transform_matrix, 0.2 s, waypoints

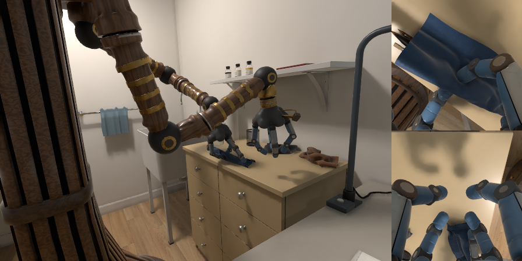R 635 -272 255, 17 0 -99, -69 71 -12, 48, tips 0 -34 178, 34 0 179, 0 34 178, -34 0 179. L 605 10 166, 25 1 -97, 97 3 25, 8, tips 0 14 163, 139 0 162, 1 -14 160, -139 0 161. Base. Camera 0 -781 494, 48 86 -18, 86 -50 -7
right matrix: -0.700 -0.694 0.172 0.635 -0.704 0.710 -0.001 -0.272 -0.121 -0.121 -0.985 0.255; gripper: 0.048; thumb: 0.000 -0.034 0.178; index: 0.034 0.000 0.179; middle: 0.000 0.034 0.178; ring: -0.034 0.000 0.179
left matrix: -0.028 0.968 0.251 0.605 1.000 0.027 0.008 0.010 0.001 0.251 -0.968 0.166; gripper: 0.008; thumb: 0.000 0.014 0.163; index: 0.139 0.000 0.162; middle: 0.001 -0.014 0.160; ring: -0.139 0.000 0.161
base: 0.000 0.000 0.000

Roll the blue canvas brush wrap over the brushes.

right matrix: -0.701 -0.692 0.172 0.635 -0.703 0.712 0.000 -0.272 -0.123 -0.121 -0.985 0.255; gripper: 0.049; middle: 0.000 0.035 0.179; ring: -0.034 0.001 0.179
left matrix: -0.028 0.980 0.198 0.611 1.000 0.026 0.011 0.011 0.006 0.198 -0.980 0.167; gripper: 0.006; thumb: 0.000 0.012 0.162; index: 0.139 0.000 0.163; middle: 0.001 -0.013 0.158; ring: -0.140 0.000 0.161
